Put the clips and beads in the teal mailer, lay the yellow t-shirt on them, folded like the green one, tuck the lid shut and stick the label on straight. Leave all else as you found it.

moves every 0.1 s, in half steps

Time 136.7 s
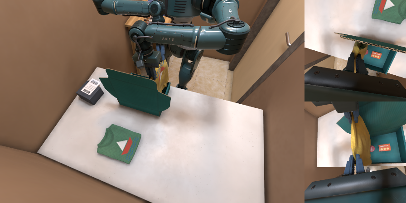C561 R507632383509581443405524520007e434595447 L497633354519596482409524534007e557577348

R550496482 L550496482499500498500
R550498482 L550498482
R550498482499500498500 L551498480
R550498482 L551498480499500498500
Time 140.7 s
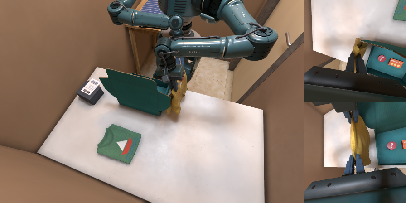C561 R530642373514579441407531519007e453601433 L521643345525595480411530533007e580582346

R481524510 L480524507499500498500
R475518510499500498500 L475518510499500496500
R473516510499500496500 L473516510499500496500
R473516510499500496500 L473516510499500498500
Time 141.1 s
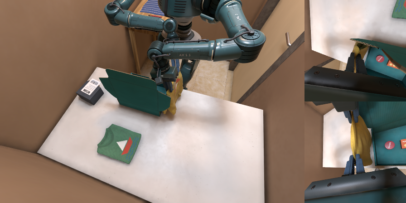C561 R525648376516578440408534519007e447604437 L515648347528594479412533533007e572584346

R472516511499500496500 L473516510499500498500e460498502
R470518513499500496500 L470518513497500495500e454502503
R466520512499500496500 L465520514497500495500e451510504
R468522510 L468522512e457508506
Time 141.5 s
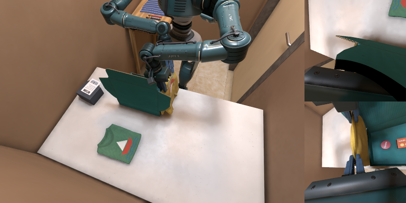C561 R518652378519577439409537519007e440606443 L508653350531593478413537532007e563585346

R472522511499500498500 L473520510499500498500e466508506
R475520510499500498500 L475518510
R475522510 L475522510500500498500
R475522510499500498500 L475524510
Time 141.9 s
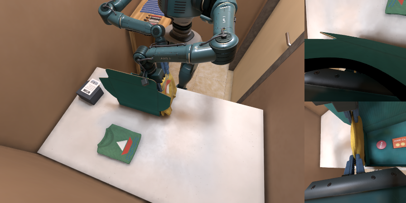C561 R512656380520576438409538518007e435610449 L502657352532592478413538532007e555587348

R473522510 L475522510499500498500
R475522510500500498500 L475522510
R475522510500500498500 L475522510
R475524510 L475522510
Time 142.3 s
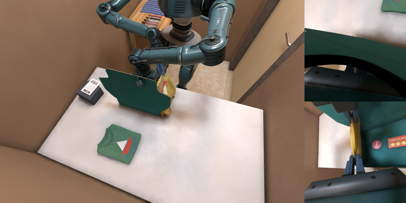C561 R506661382521576438410539518007e431612454 L497662354533592477414539532007e548590350

R475524510499500498500 L475522510499500498500
R475522508 L473522510
R475522510 L475522510
R475522510 L475522508
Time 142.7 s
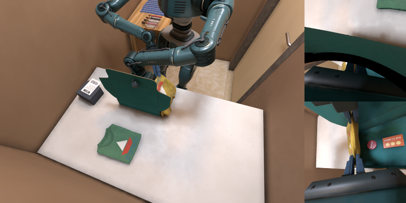C561 R501666384521575438410540518007e428614460 L492667356534591477414541531007e541594352

R477522509 L475522508
R475522508 L475524510
R475524510 L475524510
R472526511 L473524510
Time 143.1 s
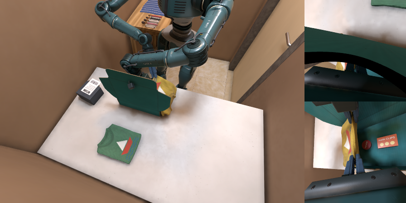C561 R495671386521575438410540518007e425615465 L485672358534591477414541531007e536597356

R472526511 L472526511
R472524511 L472524511
R473524510 L473522510
R473522510501500502500 L473520510501502504500e475510518
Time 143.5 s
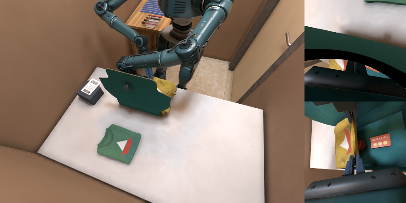C561 R489677389521575438410540518007e423617471 L479678360534591477414540531007e530601360

R473522510503500505500 L472522511502502507500e477508517
R473522510503500505500 L472522511502500507500
R472522511503500505500 L473522510502500507500
R470520511503500505500 L471520509502500507500
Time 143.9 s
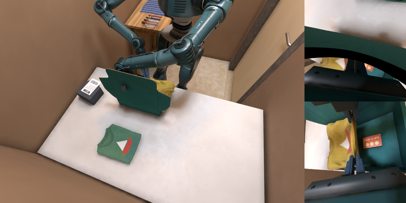C561 R483682391518577439409536519007e422616474 L473682362530593478412536533007e526604364

R473518510500500506500 L473518510501500504500
R484512506 L483512508
L495504503500500502500
hold
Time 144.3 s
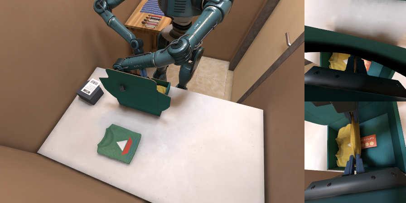C561 R480684392516578439408534519007e421616476 L470685364528594478412534533007e523606366

hold
hold
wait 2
R500498500 L500498502
hold
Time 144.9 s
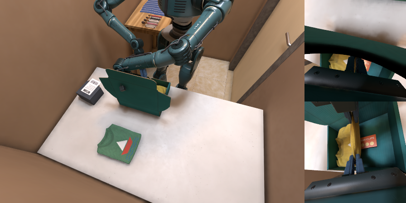C561 R480683392516578439408534519007e421616476 L470684364528594478412534533007e523606366

hold
hold
R487508503501500502500 L487508503501500502500
R475516508503500505500 L475516508503500505500
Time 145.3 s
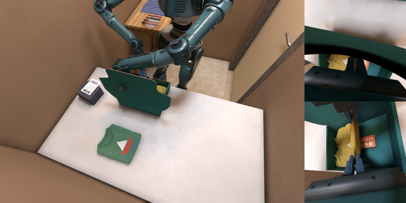C561 R478685392515578440408533519007e421616476 L468685364527594479411532533007e523606367

R473518510502500507500 L473518510503500505500
R477516509502500507500 L475516510502500507500
R475516510502500507500 L475516508502500507500
R473518510504500507500 L473516510502500507500
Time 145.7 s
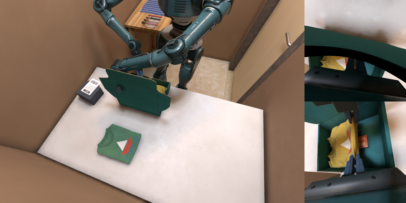C561 R473688394511580441406528520007e420616478 L463689366523596481410528533007e520609371

R470518511504500509500 L470518511502500509500
R472518511504500509500 L470518513503500511500
R475516510504500509500 L473516510503500511500
R475516508504500509500 L475514508503500511500
